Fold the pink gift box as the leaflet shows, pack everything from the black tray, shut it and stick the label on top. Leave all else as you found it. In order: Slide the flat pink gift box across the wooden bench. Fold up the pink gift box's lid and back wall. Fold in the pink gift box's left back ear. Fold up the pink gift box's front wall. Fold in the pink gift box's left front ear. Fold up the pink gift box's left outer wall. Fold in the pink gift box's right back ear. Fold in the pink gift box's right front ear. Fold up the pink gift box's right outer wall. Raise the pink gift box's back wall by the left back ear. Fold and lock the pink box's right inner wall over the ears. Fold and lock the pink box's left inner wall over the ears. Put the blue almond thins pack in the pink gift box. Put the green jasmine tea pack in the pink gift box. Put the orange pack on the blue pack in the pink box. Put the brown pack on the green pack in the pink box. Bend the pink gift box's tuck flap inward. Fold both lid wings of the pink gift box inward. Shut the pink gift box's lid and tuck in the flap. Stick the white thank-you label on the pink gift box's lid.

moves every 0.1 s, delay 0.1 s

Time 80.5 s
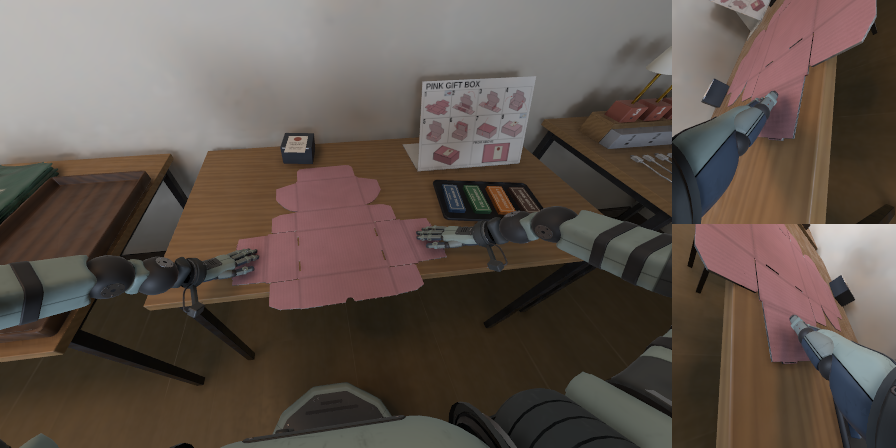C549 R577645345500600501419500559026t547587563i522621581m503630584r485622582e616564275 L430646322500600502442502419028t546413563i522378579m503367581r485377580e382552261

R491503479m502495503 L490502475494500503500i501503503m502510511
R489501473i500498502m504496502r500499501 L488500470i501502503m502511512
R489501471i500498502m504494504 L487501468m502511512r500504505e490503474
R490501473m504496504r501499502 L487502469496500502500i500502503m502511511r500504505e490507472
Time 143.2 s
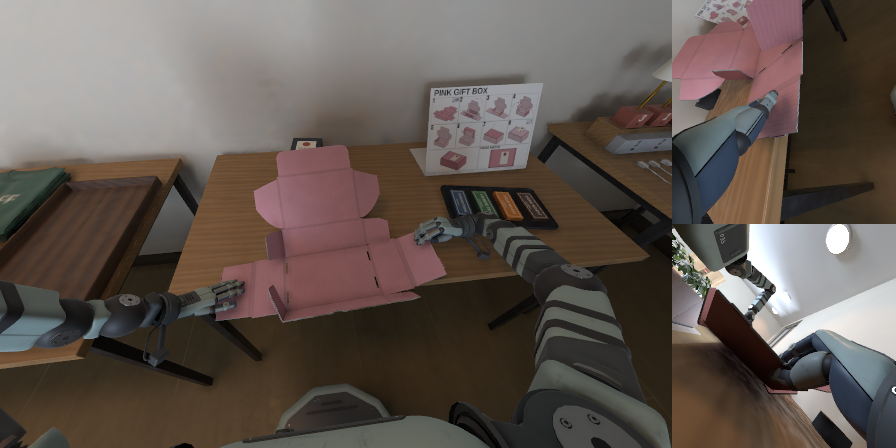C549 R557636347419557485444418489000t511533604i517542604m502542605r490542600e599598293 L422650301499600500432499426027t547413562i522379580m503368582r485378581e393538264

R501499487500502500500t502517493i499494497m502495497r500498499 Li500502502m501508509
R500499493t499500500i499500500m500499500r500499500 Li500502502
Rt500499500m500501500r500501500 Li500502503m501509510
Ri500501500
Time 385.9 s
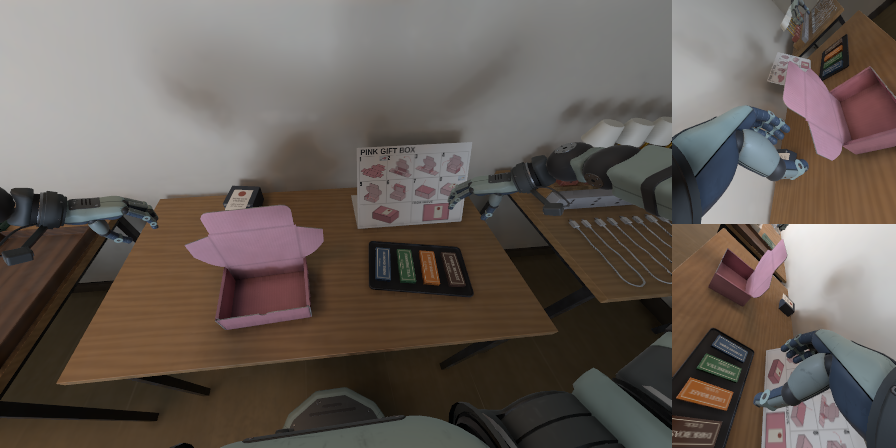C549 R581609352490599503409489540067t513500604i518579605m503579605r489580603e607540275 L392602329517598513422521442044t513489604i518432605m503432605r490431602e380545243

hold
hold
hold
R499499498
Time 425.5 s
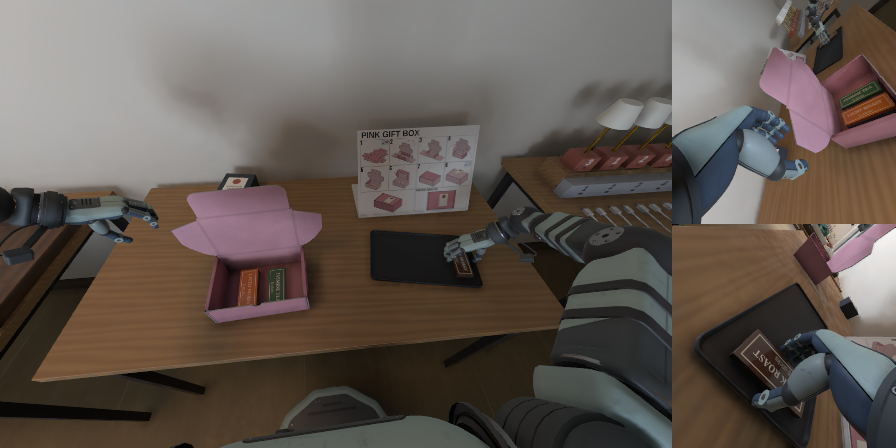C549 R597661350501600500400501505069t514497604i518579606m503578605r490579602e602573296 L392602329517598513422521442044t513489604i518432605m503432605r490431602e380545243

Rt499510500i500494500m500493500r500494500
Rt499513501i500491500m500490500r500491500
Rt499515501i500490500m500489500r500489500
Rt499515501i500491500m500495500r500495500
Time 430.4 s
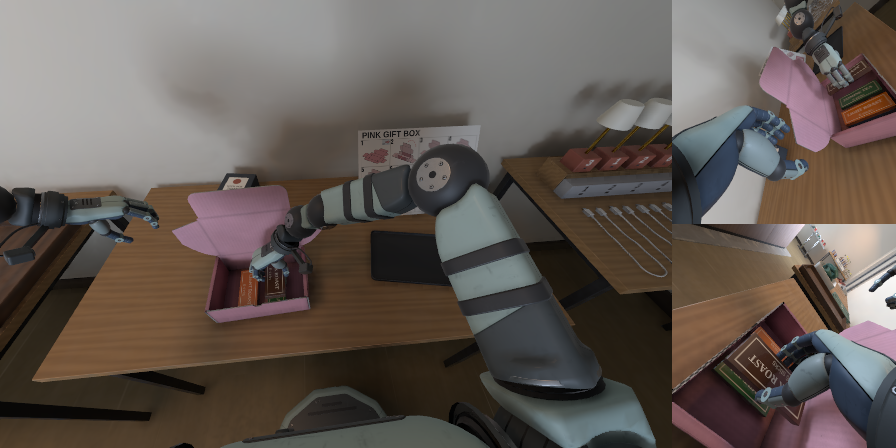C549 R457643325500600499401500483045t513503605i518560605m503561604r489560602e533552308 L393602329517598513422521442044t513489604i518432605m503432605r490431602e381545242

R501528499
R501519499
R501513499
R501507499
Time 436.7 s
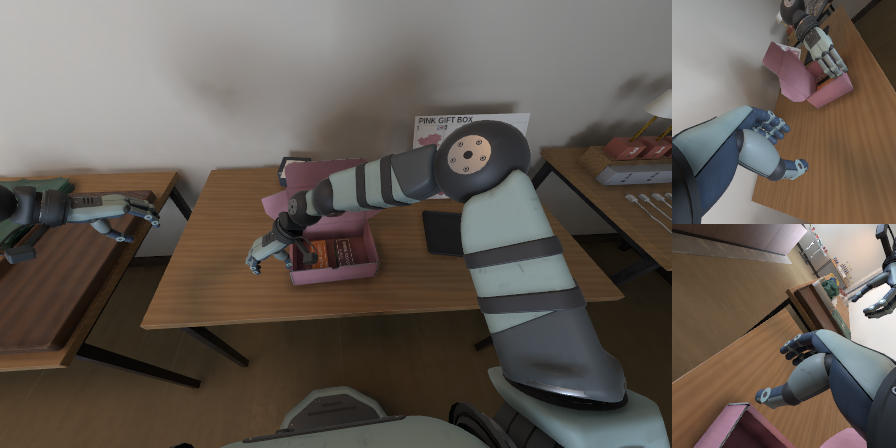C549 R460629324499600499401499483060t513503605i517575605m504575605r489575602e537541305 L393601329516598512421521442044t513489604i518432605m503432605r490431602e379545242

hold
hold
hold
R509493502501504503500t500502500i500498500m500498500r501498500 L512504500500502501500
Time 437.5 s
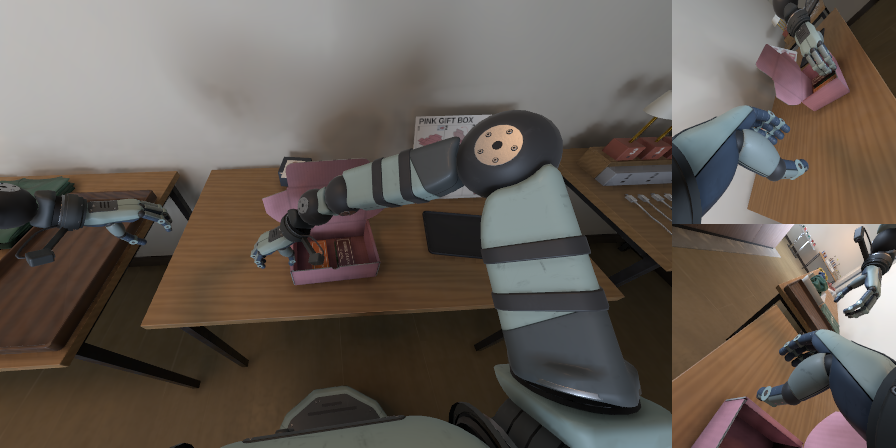C549 R465624326494600503400494494052t513507605i517571605m504571605r490571602e546537304 L400606330516598511419520445044t513489604i518432605m503432605r490431602e381545244

R527477511504515509500t500509500i500495500m500497500 L551524504500508502500
R527478511504516509500t500501500i500499500m500499500r500499500 L551524504500508502500
R527478511503516509500t500504500i500497500m500498500 L551524503499508502500
R527477511503515508500t500498500i500501500m499500500 L550524503499508502500
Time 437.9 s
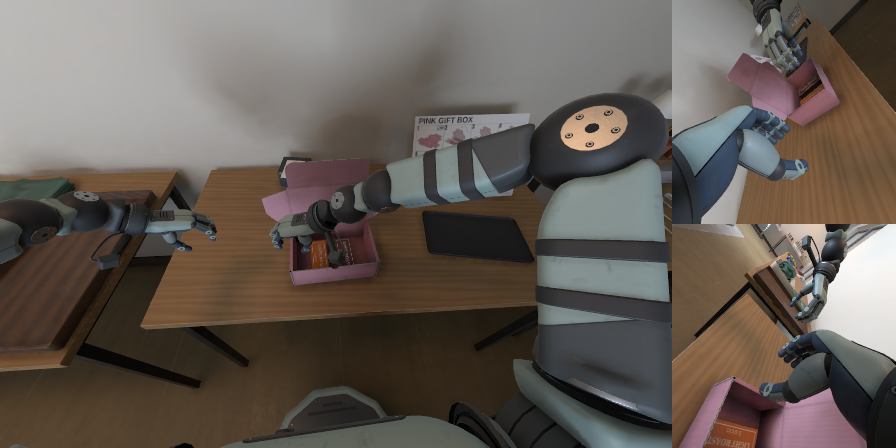C549 R475615331482598511403481516043t513512605i517567605m504568605r490569602e561533300 L420616332514599508412516455044t513489604i518432605m503432605r490431602e384544253

R527476512504515508500m499500500 L550524503499508502500
R527477512504516509500m500501500 L550524503500508502500e518508534
R527477512503516509500 L550524503500508502500
R527477512503515509500m501500500 L550524503499507502500
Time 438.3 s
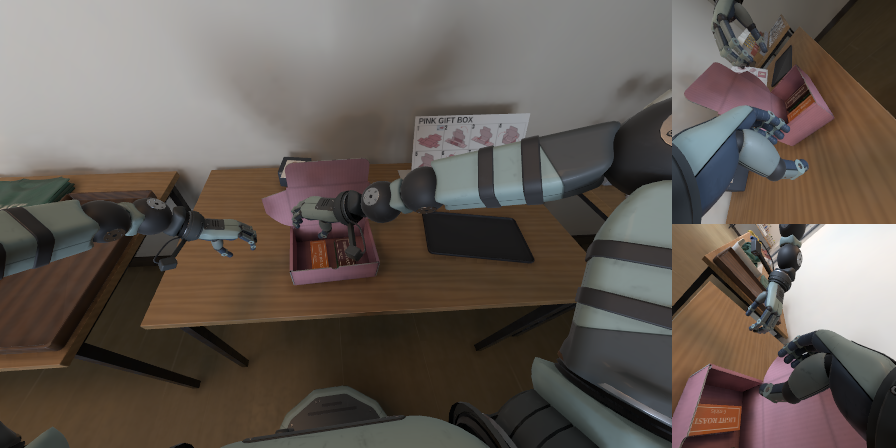C549 R485605336473594521412467536044t513511605i517567605m503568605r490569602e575530294 L441627333511599505407512465044t513489604i518432605m503432605r490431602e391545267

R527477512504515509500 L549524504499507502500
R528476512504516508500 L546528504500507501500
R528476513503516508500e523503485 L540533504500506501500
R525477515503516508500 L525540503500504501500
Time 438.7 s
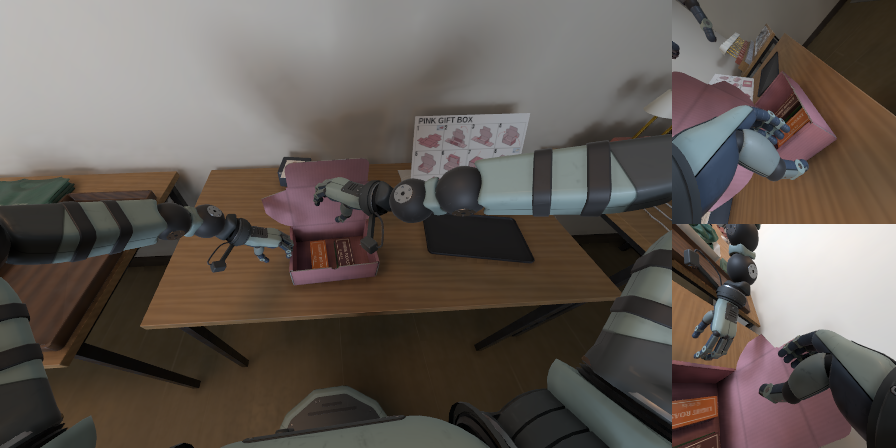C549 R496596342467589532428455552045t513511605i517568605m504568605r490569602e586529287 L460638335509600502404509475044t513489604i518432605m503432605r490431602e402550282

R522480517503516507500 L510544503
R516484520501517505500 L501538502
R510486524500518503500 L499530501
R503491528498517501500 L499522500
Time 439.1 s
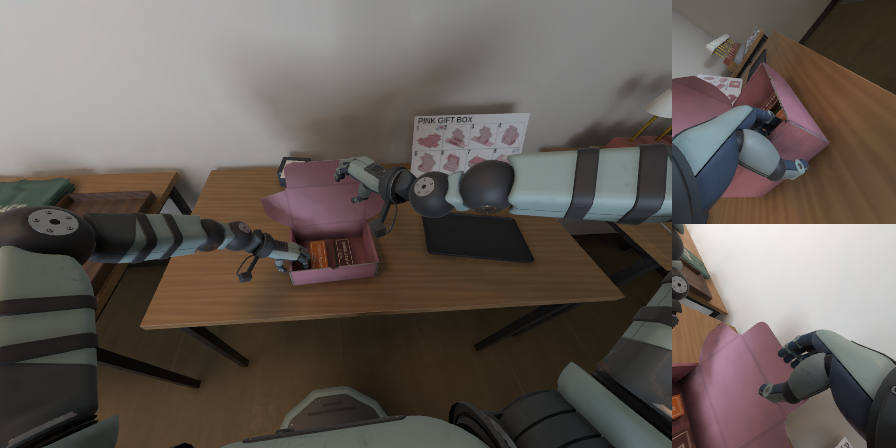C549 R506587350467584542447446566045t513511605i517568605m504568605r490569602e591529282 L467655337508600501403508478044t513489604i518432605m503432605r490431602e409561291

R498495530497517500500 L499519499
R493499532495518499500 L499511499
R491502534495518498500
R489503535495517498500
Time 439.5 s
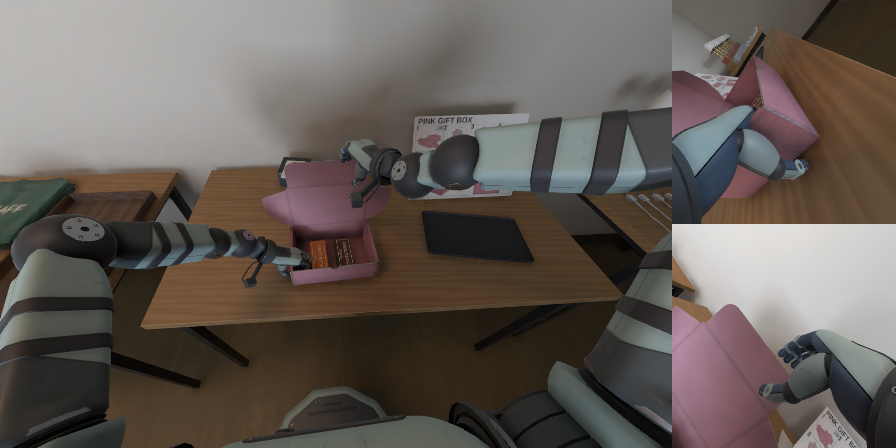C549 R507585364478586546466449579045t513511605i517568605m504568605r490569602e576523286 L468661338509600503403509479044t513489604i518432605m503432605r490431602e410566293

R490504534495517497500
R492512526494514498500
R494523518493511498500
R498527509493506498500
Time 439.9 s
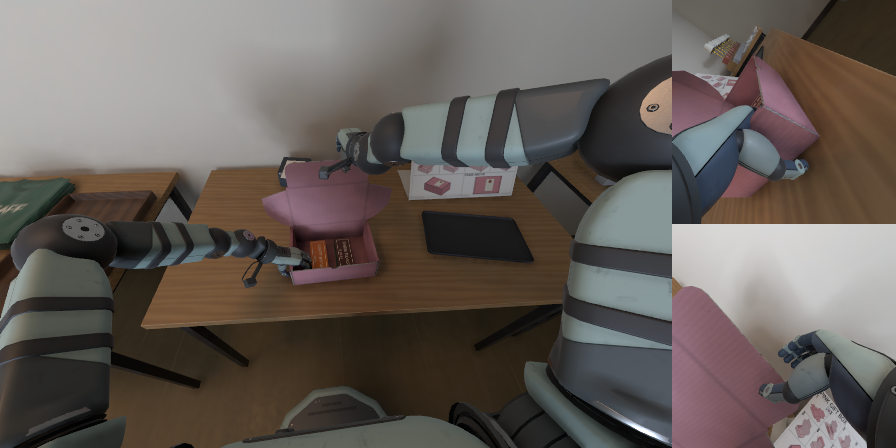C549 R503588377491590542484457589045t513511605i517568605m504568605r490569602e557523293 L468661338509600503403509479044t513489604i518432605m503432605r490431602e411566293

R500524502495502499500
R501514499
R501505499
hold
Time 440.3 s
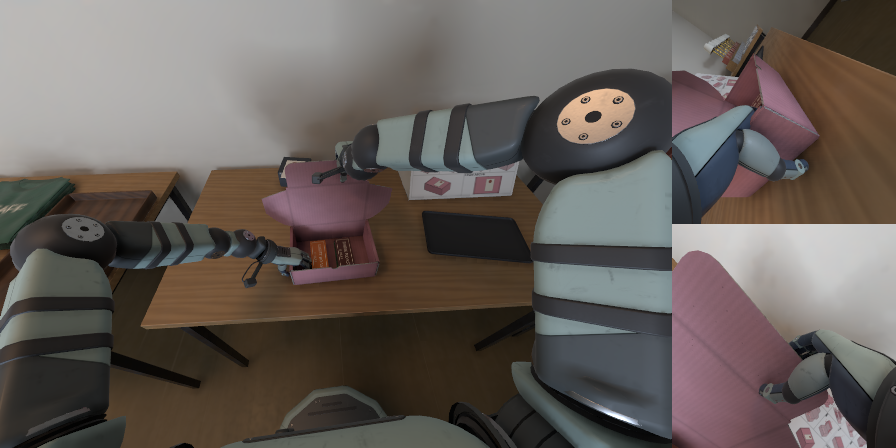C549 R503597379495593536488464593045t513511605i517568605m504568605r490569602e552527297 L468661338509600503403509479044t513489604i518432605m503432605r490431602e411566293

R500500499
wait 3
R499500500
hold
hold
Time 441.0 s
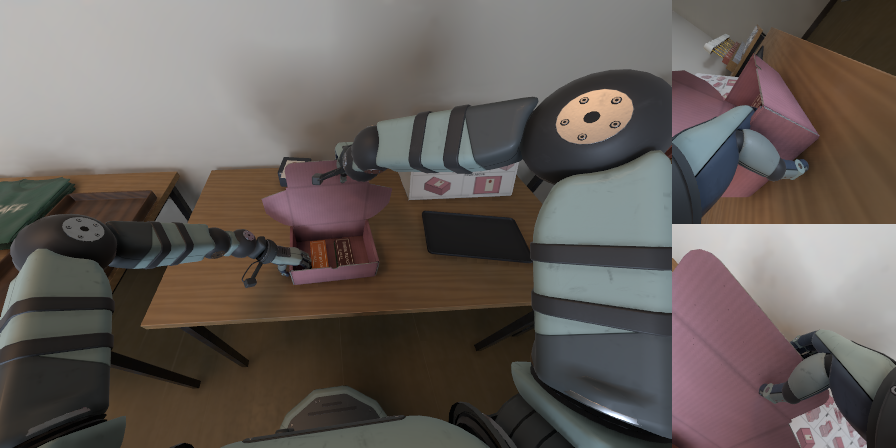C549 R503597379495593536488464592045t513511605i517568605m504568605r490569602e552527297 L468661338509600503403509479044t513489604i518432605m503432605r490431602e410566293

hold
R500508502499500500500
R500517504500500500500
R500518504505500500500
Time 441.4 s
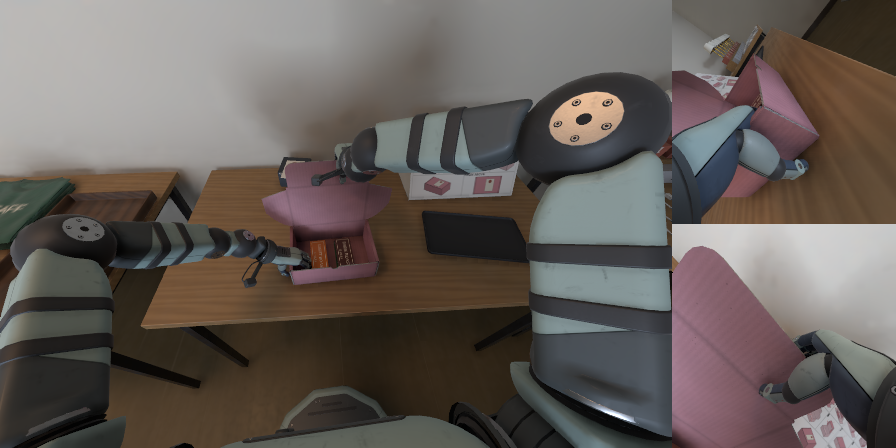C549 R502600380495594535488465593045t513511605i517568605m504568605r490569602e551528298 L468661338509600503403509479044t513489604i518432605m503432605r490431602e411566293

R500512502512500502500e499511508
R500506500516500503500e500510507
R501505498518500502500t500501500e497510507
R501507498519500502500
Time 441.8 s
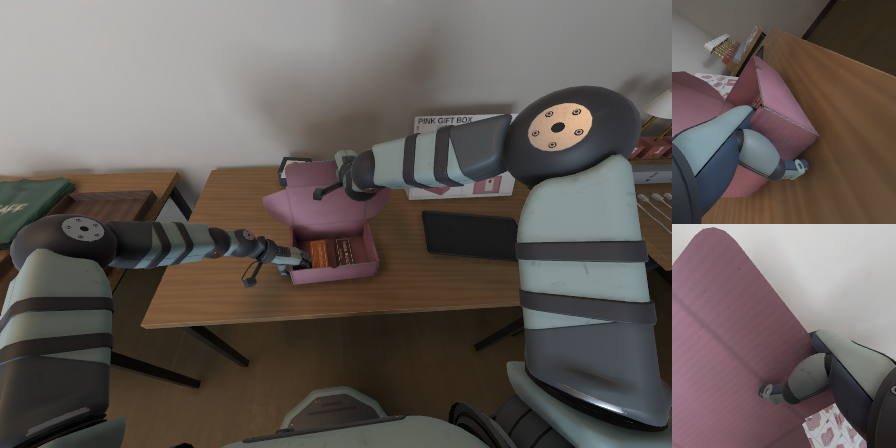C549 R502602381493586551489449585046t513509605i517568605m504568605r490569602e551531301 L468661339509600503403509479044t513489604i518432605m503432605r490431602e410566294

R501509497519500502500
R501514495518501503500t500502500
R502519494518501503500t500502500
R502526494514500502500t500502500
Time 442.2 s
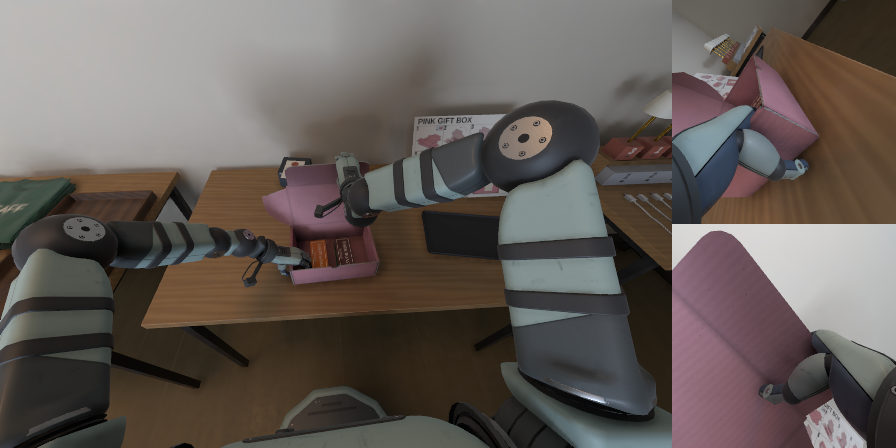C549 R502602380490568572492427568045t512510605i517568605m504568605r490569602e549535304 L468661339509600503403509479044t513489604i518432605m503432605r490431602e411566294

R501531496511500501500t500501500
R501527499510500501500
R501523500510500501500t500499500
R501516500506500501500
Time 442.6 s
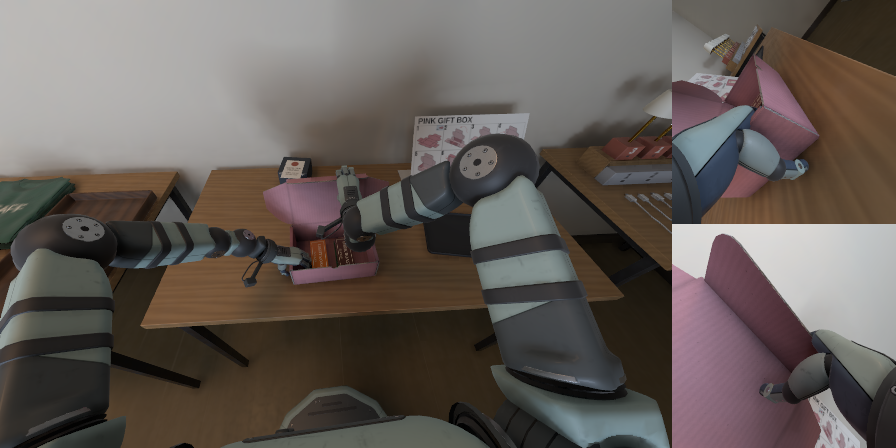C549 R502611379489556582493417555047t513511605i517571605m504571605r490571602e546547310 L468661339509600503403509479044t513489604i518432605m503432605r490431602e411566294

Ri500496500
Ri500493500m499493500r500494499
Ri500492500m499491499r500493499
R501507498i500491500m499490499r500492499
R503501492495499500500i500490500m500490499r500491500
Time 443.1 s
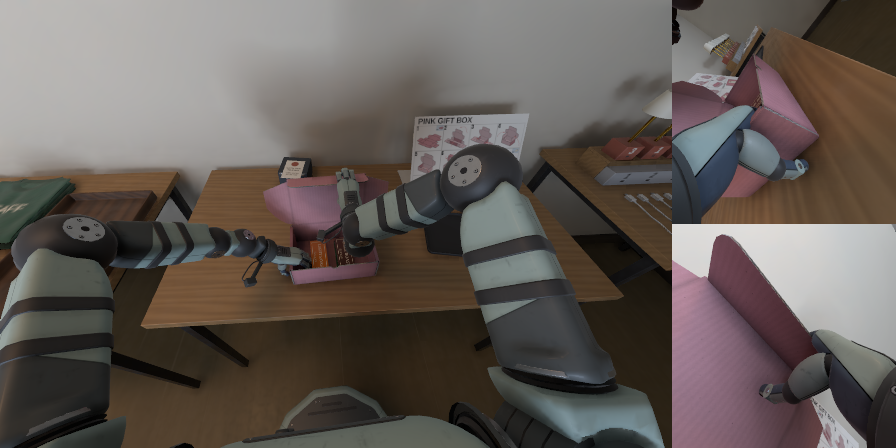C549 R502612379489551585494414551051t513510605i518573605m503574605r489573602e545551312 L468661339509600503403509479044t513489604i518432605m503432605r490431602e411566294

R506493484492499500500i500489500m500489499r500491500
R510482473490498501500i500489500m500489499r500491500
R513473465488498501500
R514465462487497502500r500498500
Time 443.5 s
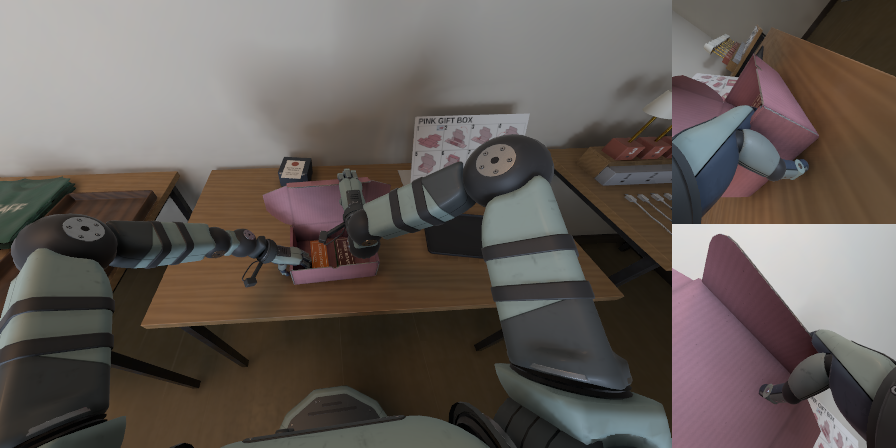C549 R504608372487558581493418557043t513510605i518565605m503565605r489566602e554546310 L468661339509600503403509479044t513489604i518432605m503432605r490431602e411566294

R515464464488496502500t500501500i500499500r500499500
R515476475491495501500t500505500i500502500m500502501r500501500e545485477 L497503497
R513488487494494501500t500503500i500501500m500501501e544485473 L497498497499499500500
R513494495496494502500t500503500i500502500m500502501e544492472 L498495498499499499500
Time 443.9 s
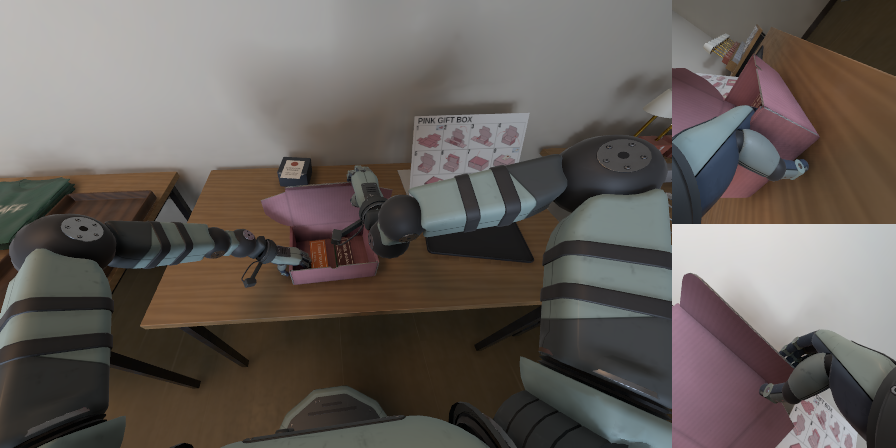C549 R510596358482570569491429570038t513512605i518562605m503562605r489563602e576543303 L467661338508600503403509479044t513489604i518432605m503432605r490431602e410566293

R514494496497494502500 L498491498499498499500
R515494495496493503500 L499485498499498499500
R522496497494489504500t500501500 L499471498499497498500e490486491
R532498501493486505500 L498457499499495497500t500498500i500502500m500501500r500502500
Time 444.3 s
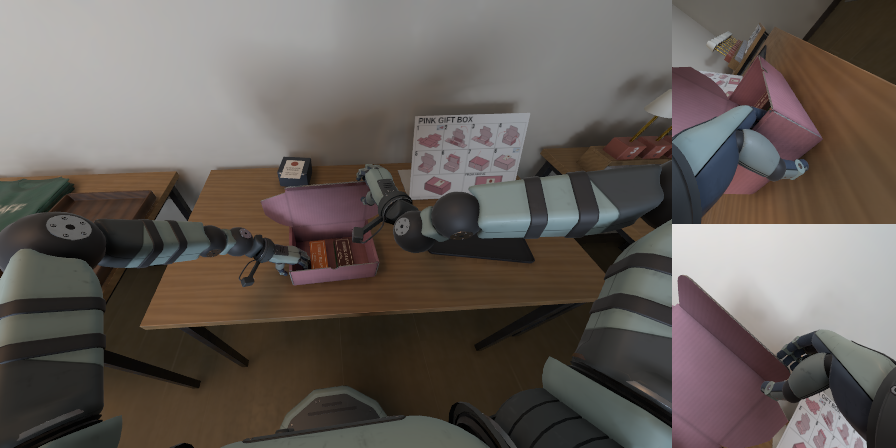C549 R515594356474574563487433573037t513514605i518564605m503564606r489564602e593542292 L467657337509600501403509476044t513489604i518432605m503432605r490431602e409563291

R538499504493485508500 L495450500498493495500t500499500m500502500r500504500
R538502505491487510500 L492451500497491494500t500490499i499505500
R534505507489492511500 L485461502495489492500t500499500i500501500r500501500
R529508508487497512500 L479471504495488490500t500500501r500501500
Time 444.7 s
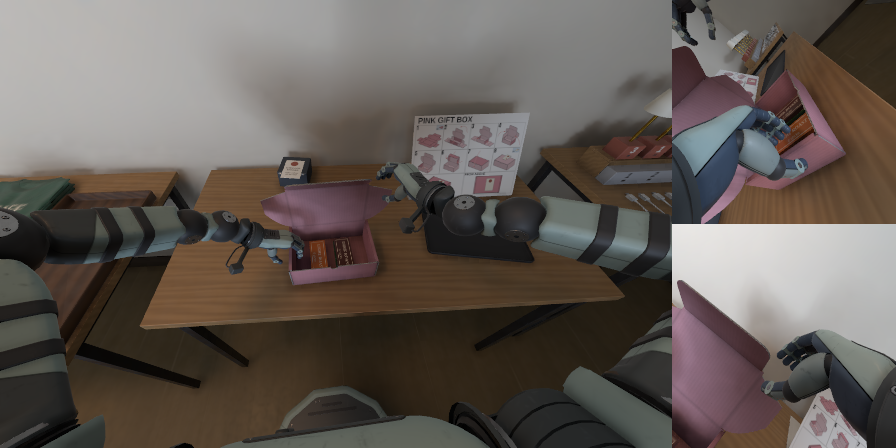C549 R528595357455576547479440577037t513515605i518564605m503564606r489564602e612556277 L465638337515599500407515467039t513486604i518434605m503433605r490435602e401553284

R524509509486501513500 L475479505494487488500t501489498i500507499m500504499
R521509508486504513500 L475482505494486488500t500500501i500501500m500501500
R519509508487506513500 L475483504495486489500t500497500i500502500m500501500
R516509507487508512500 L477483504495487489500t499506501i500498501m500500501
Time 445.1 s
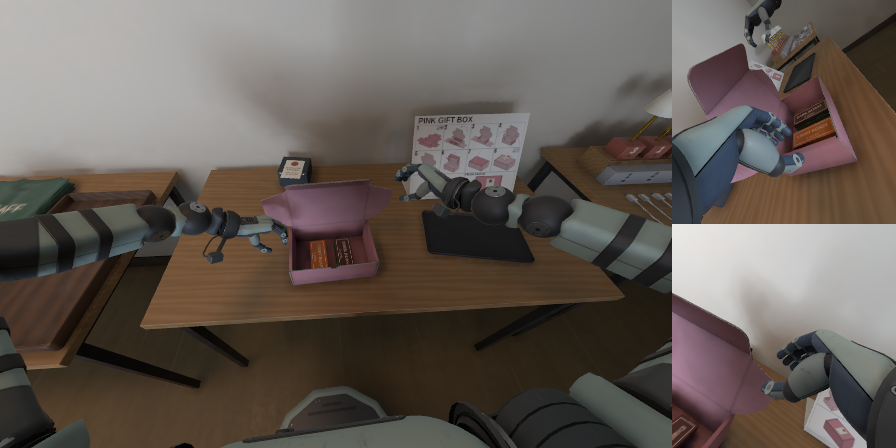C549 R539598361441574532489453588037t513515605i518564605m503564606r489564602e617561271 L457628339531595496418525448029t513479604i518439605m503436605r490435602e392554275

R514509507488509512500 L480485505494486489500
R513510508488509512500 L482487506494486489500m500501500
R513510508488509512500 L484489508494486489500
R513509508488508511500 L487490508494486490500
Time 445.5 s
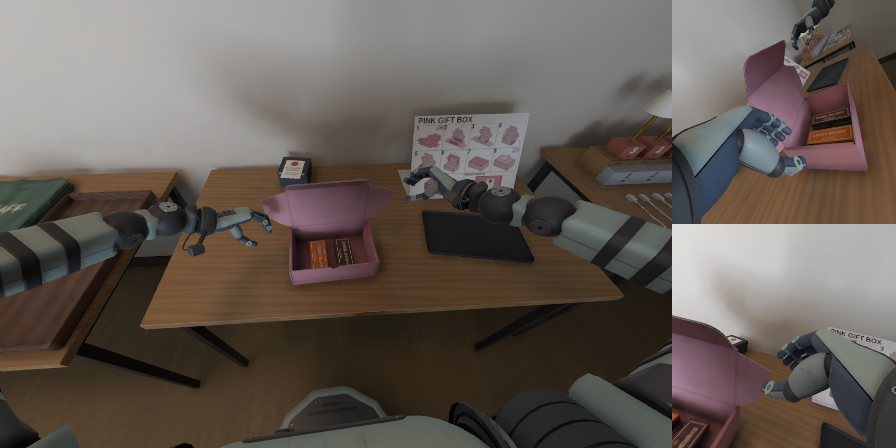C549 R545602364431568527507469595037t513515605i518564605m503564606r489564602e617563272 L449621342546589497435532431036t512485605i518437606m503436605r490435602e386557268

R512510508487508511500 L490491508494486490500
R511510509487507512500 L491492508494485490500
R504511515489503512500 L493493510494485490500
R496512521492498512500 L494494510493486490500
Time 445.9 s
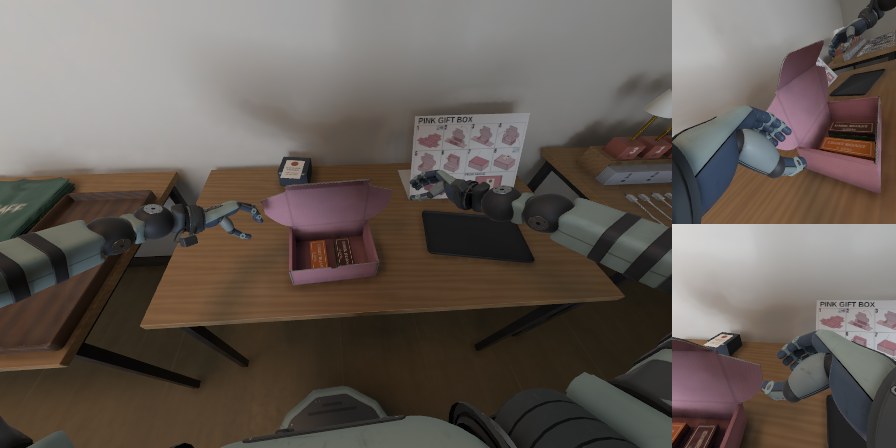C549 R550606368423560523521490597037t513515605i518564605m503564606r489564602e616563273 L445617346559581500456533417036t512485605i518437606m503436605r490435602e382560264

R488511523495493509500 L496495511493486490500
R485508520499490506500 L496496511493486491500
R489503511501493503500 L497496510493486491500
L498495510493485491500
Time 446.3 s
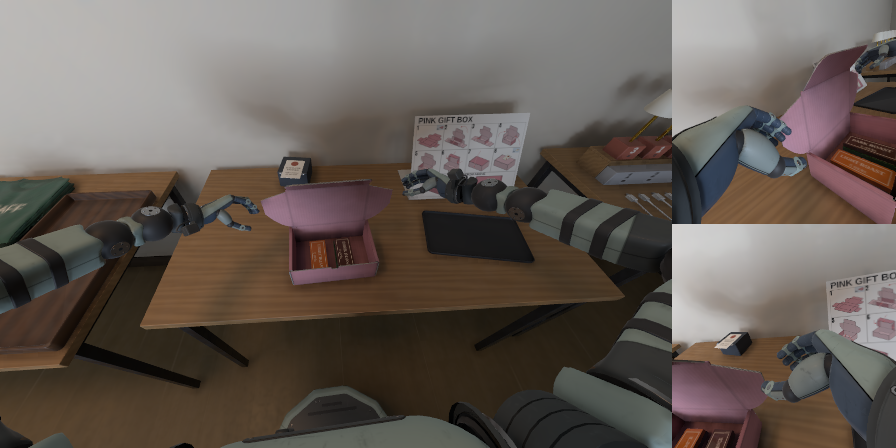C549 R546611377415551512514501599037t513515605i518564605m503564606r489564602e610563284 L443615351569572506479528406036t512485605i518437606m503436605r490435602e381563263

L499495509493485491500
L499495509494485491500e500508503
R500500499 L498496510494486490500e500508503
L497497511493486490500
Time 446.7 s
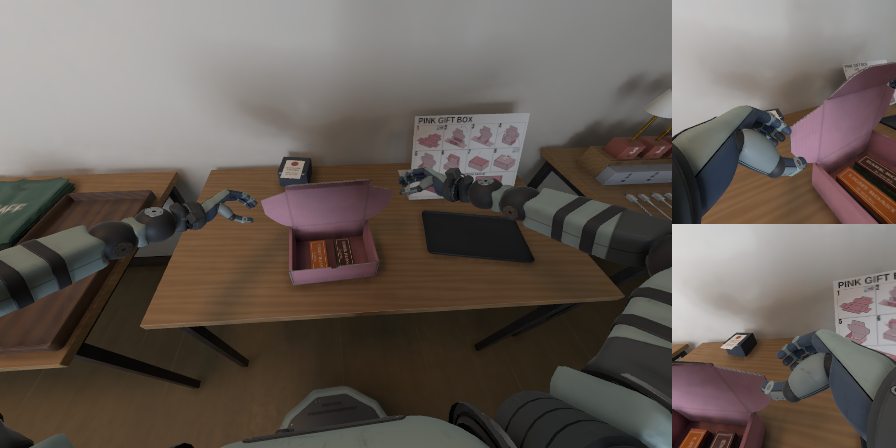C549 R545611378414550511512500599037t513515605i518564605m503564606r489564602e608563286 L443613356576563515503520402036t512485605i518437606m503436605r490435602e381564263

L498496511493485491500
L499496510493485491500
L499496509494487491500
L499497508494489492500
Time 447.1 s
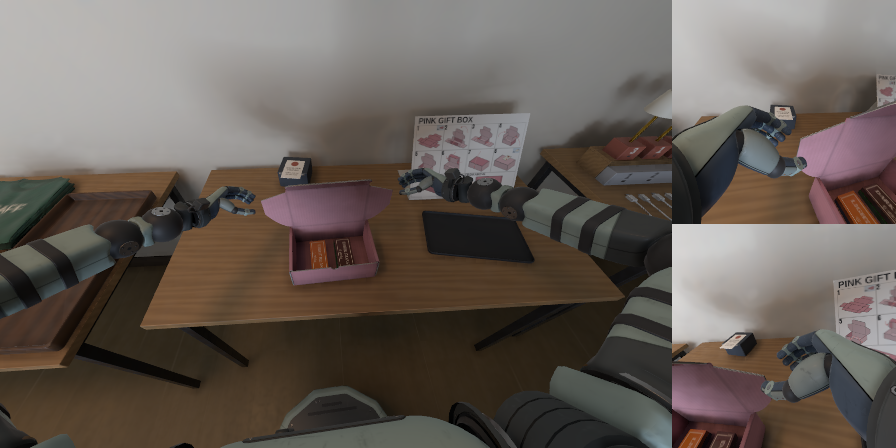C549 R545611378414550511512500599037t513515605i518564605m503564606r489564602e609563286 L442612361580554525525508404036t512485605i518437606m503436605r490435602e381565264

L499498505496493496500
L499498501499497499500
hold
hold
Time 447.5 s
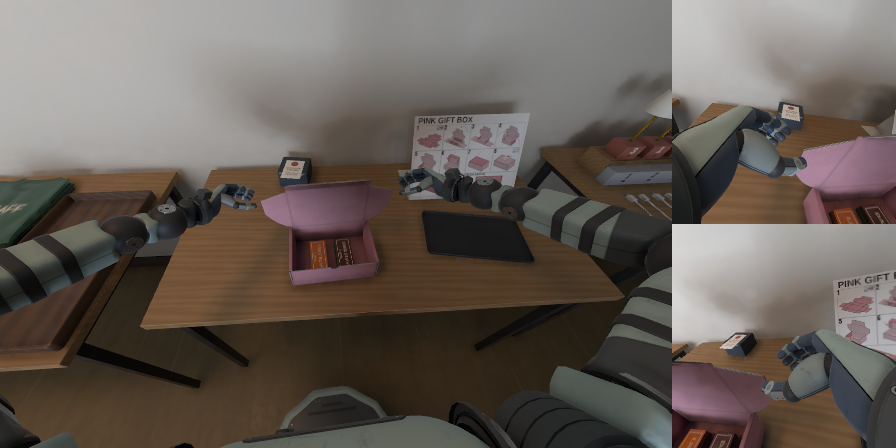C549 R545611378414550511512500599037t513515605i518564605m503564606r489564602e608563286 L441611364581550531536500407036t512485605i518437606m503436605r490435602e382565265

hold
hold
hold
R500499498
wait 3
R493503495 L507504497
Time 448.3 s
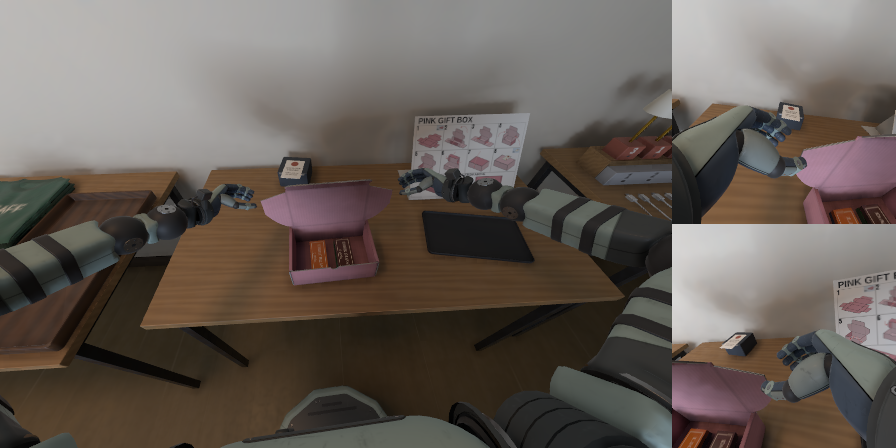C549 R545611377414550511512500599037t513515605i518564605m503564606r489564602e609563286 L441611364581550531536500407036t512485605i518437606m503436605r490435602e382565265

R485507492500501500500 L514508495500499500500
R480510494 L518511498
R478511498 L518511503
R479511500 L518511505
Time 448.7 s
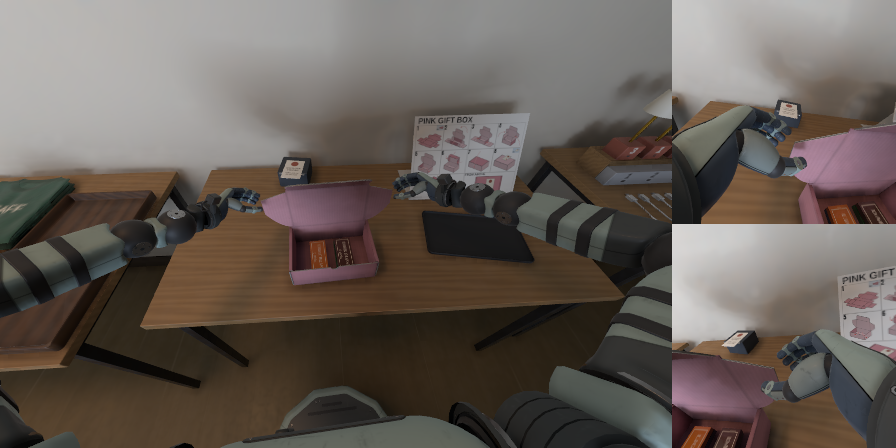C549 R540614376414550511513500599037t513515605i518564605m503564606r489564602e608563287 L446614363580550532537500407036t512485605i518437606m503436605r490435602e383566267

R482510501 L516509505
R489505500 L510505502
hold
hold
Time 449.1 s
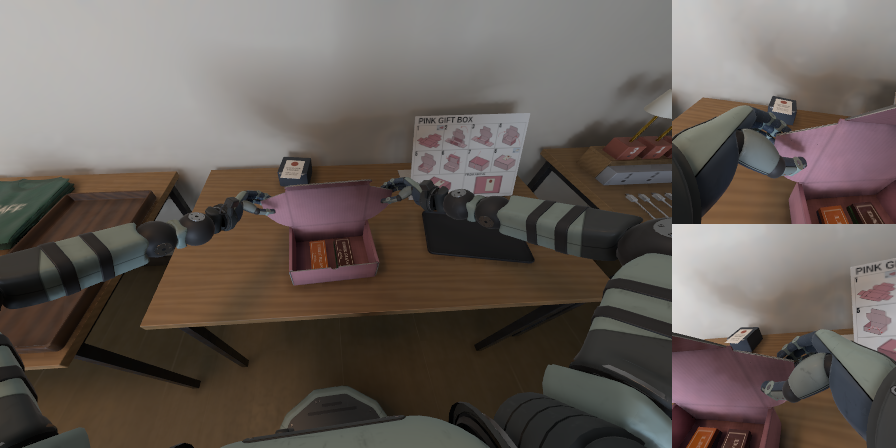C549 R533618376414550511513500599037t513515605i518564605m503564606r489564602e604564291 L452618365580550532537500407036t512485605i518437606m503436605r490435602e387567272

Rt500502500i500498500m500497500r500499500 Lt500497500i500503500m500501500r500502500
Rt500505500i500495500m500494500r500495500 Lt500494500i500506500m500505500r500506500
Rt500505500i500495500m500494500 Li500506500
Rt500505500i500495500m500494500r500495500 Lt500495500i500506500m500505500r500506500
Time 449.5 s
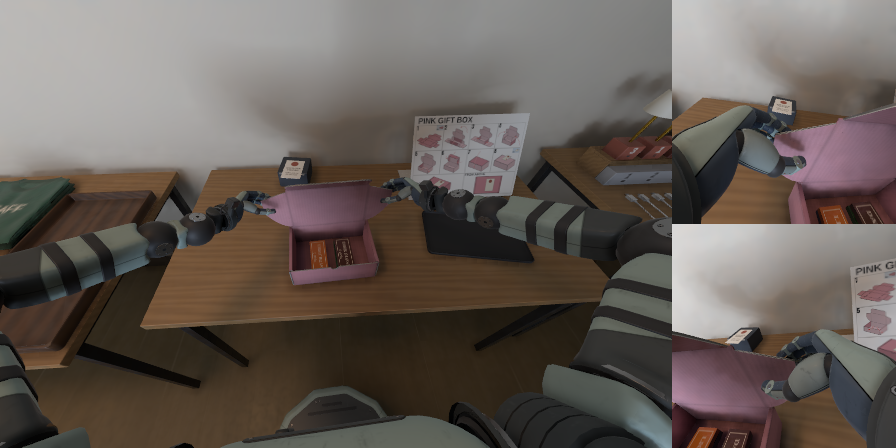C549 R533618376414550511513500599032t513517605i518562605m503561606r489562602e604564291 L452618365580550532537500407031t512482605i518440606m503438605r490438603e387567273

Rt500505500i500495500m500494500r500495500 Lt500495500i500506500m500505500r500506500
Rt500505500i500495500m500494500r500496500 Lt500495500i500506500m500505500r500506500
Rt500505500i500495500m500494500r500496500 Lt500495500i500506500m500505500r500506500
Rt500505500i500495500m500494500r500496500 Lt500495500i500507500m500505500r500506500
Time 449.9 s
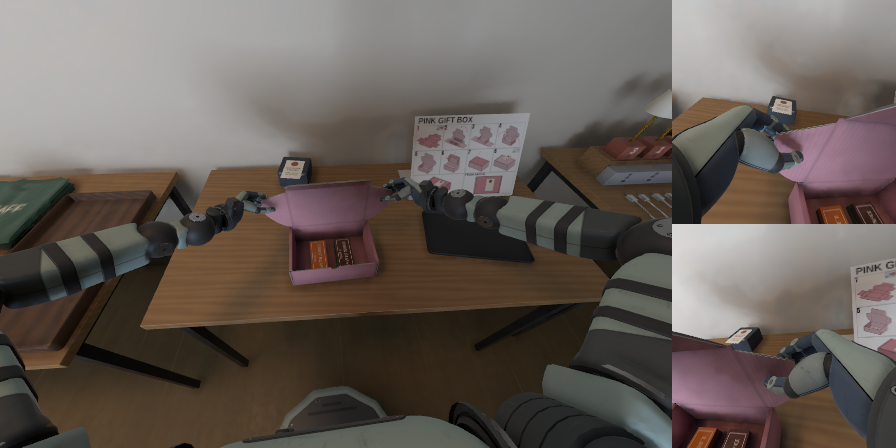C549 R533618376414550511513500599019t513523605i518555605m503553606r489556602e604564291 L452618365580550532537500407018t513476605i518447606m503445605r490446603e387567273

Rt500505500i500495500m500494500r500496500 Lt500495500i500507500m500505500r500506500
Rt500505500i500494500m500494499r500495500 Lt500494499i500507499m500505500r500506499
Rt500505500i500494500m500494499r500495500 Lt500494500i500505499m500505500r500506499
Rt500505500i500494500r500495500 Lt500498500m500505500r500501499
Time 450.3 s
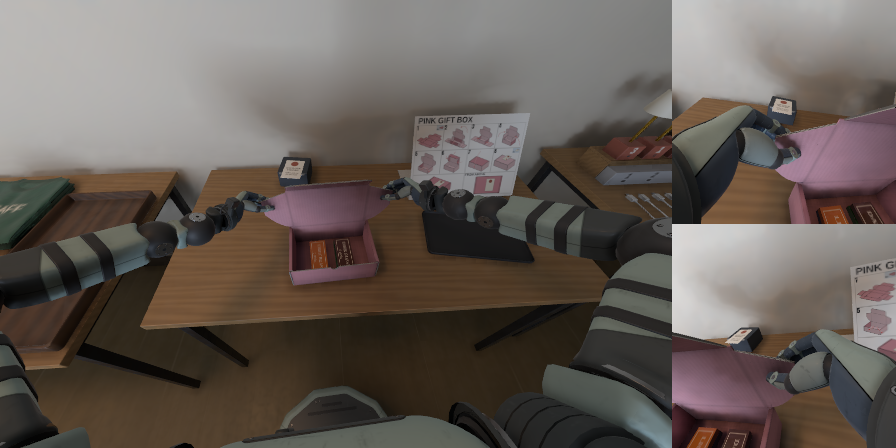C549 R533618376414550511513500599007t513529605i518549606m503546606r489551602e604564291 L452618365580550532537500407005t513470605i518455606m503451605r490452603e387567272

Rt500502499m500499499r500495500 Lt500500499m500505500
Rt501514495i499493497m501496498r500493500 Lt501492497i500503499m500501499r500502499
Rt503526488i499488493m501492496r501496499 Lt502479492i499510496m500503498
Rt505533481i499484490m501489494r501494497 Lt504468484i498517491m501507495r501504498
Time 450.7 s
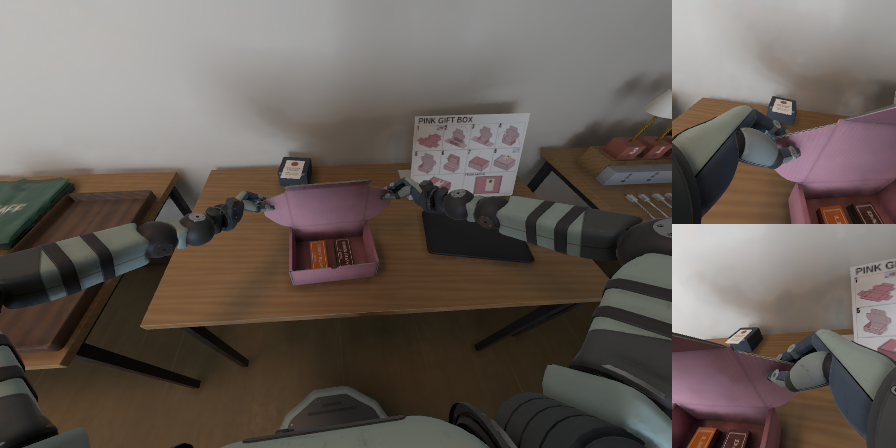C549 R533618376414550511513500599000t513531605i517543605m503545605r489546603e604564291 L452618365580550532537500407001t512470604i518457605m503455605r489453602e387567272

Rr501493497 Lt505467482i497520489m501509495r501506498
Rt504531482i499483491m502489494r501494498 Le505494505
Rr501495498 L500499499e509484507
Rr501494498 Le513479510
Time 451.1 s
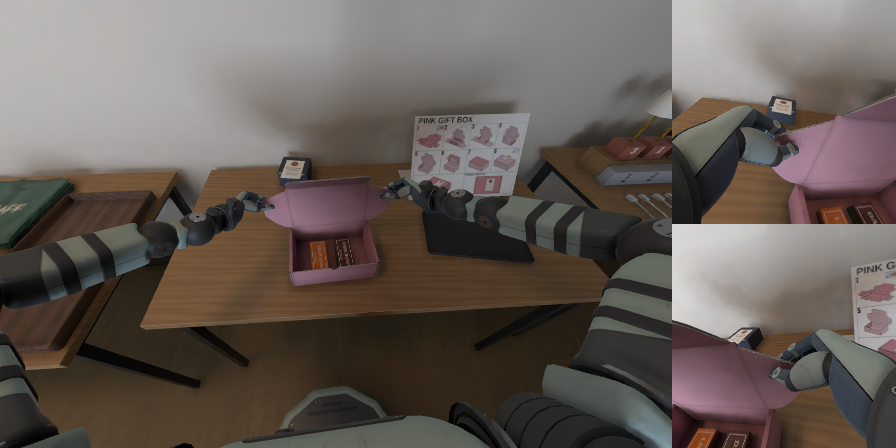C549 R533618376414550511513500599000t513533604i517543604m501543605r489545602e604564291 L453618365580550532537500407000t513466604i518457605m504455605r490454602e387566273

Le515478510
Le517478511
Le519479511
L501498498e521479512
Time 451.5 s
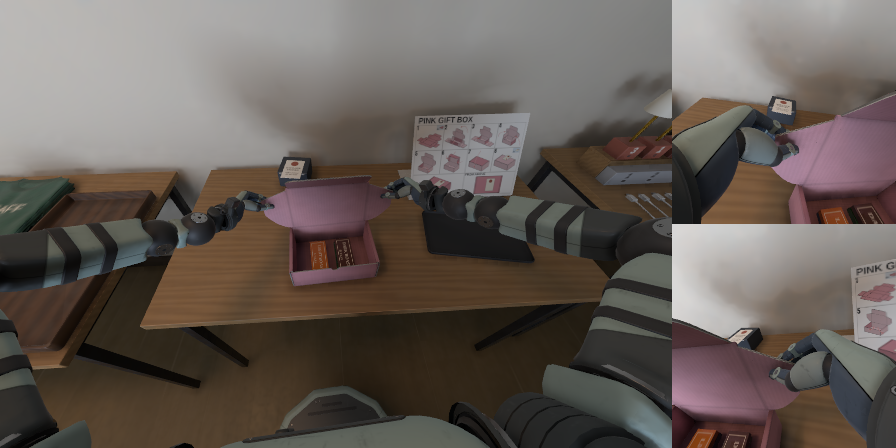C549 R533618376414550511513500599000t513533604i517543604m501543605r489544603e604564291 L452618366580550532537500407000t513466604i518457605m504455605r490454602e393557276

Le523481512
Le526482513
Le527485513
L501499499e529487514
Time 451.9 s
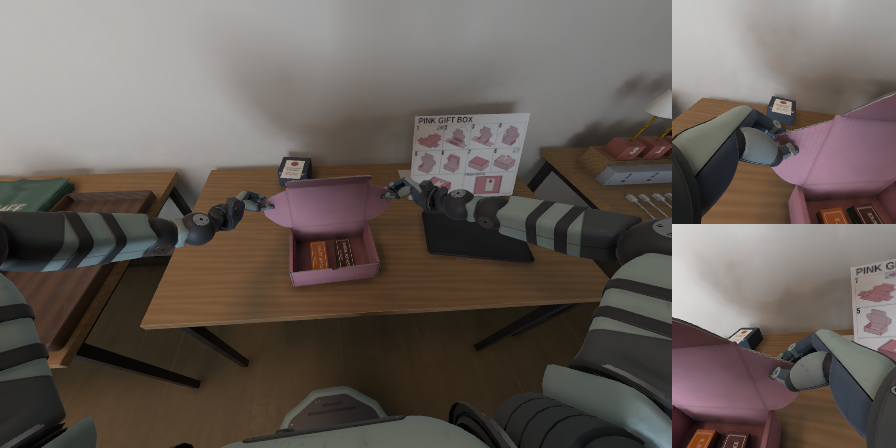C549 R533618376414550511513500599000t513533604i517543604m501543605r489544603e604564291 L452618365580551532537500407000t513466604i518457605m504455605r490454602e402548281

Rm503489494r502494497 L501499499500501499500e531489514
R500499499500501500500 L501499499501500499500e531492513
R499499498500504500500 L501499497501496500500i497521488r501505498e522493508
R499499497500507500500 L501499495500492500500e512493502
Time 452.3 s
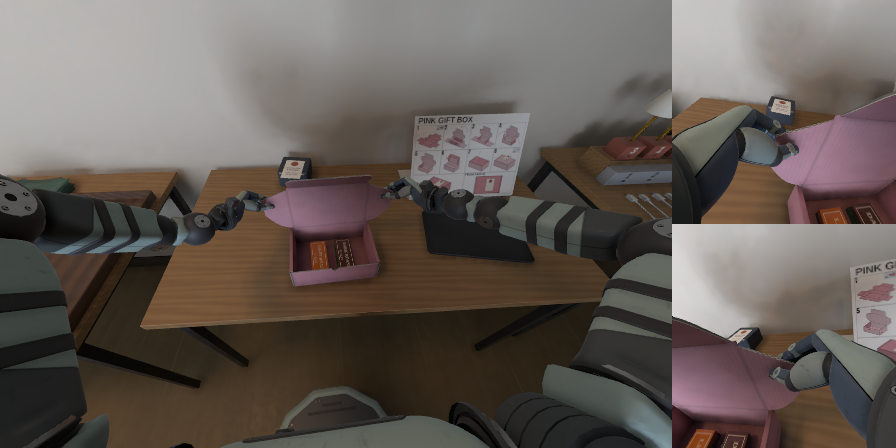C549 R533618376414550512513500599000t513533604i517543604m504543605r490544602e604564291 L452617366580550532537500407000t513466604i518457605m504456604r490454602e414542286

R499499495500509500500 L501499494500490500500
R499499495499510501500 L501500495500489500500
R499499495499513501500 L502500495500486499500
R499499495500517500500 L502500495500483499500
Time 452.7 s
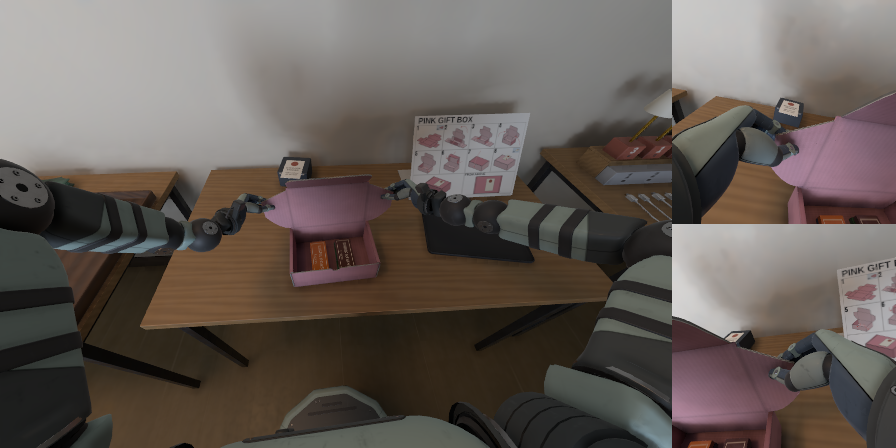C549 R533618375416550522525500597000t513533604i517543604m504543605r490544602e605564290 L452618364575550543549501413000t513466604i518457605m504455604r490454602e418539286

R498500493500519500500 L503500493499481500500
R498500491499520500500i499484492r500493496 L503500491499481500500
R498501489499520500500 L504501489500481500500
R498502488499519500500 L505502489500481500500e525501508
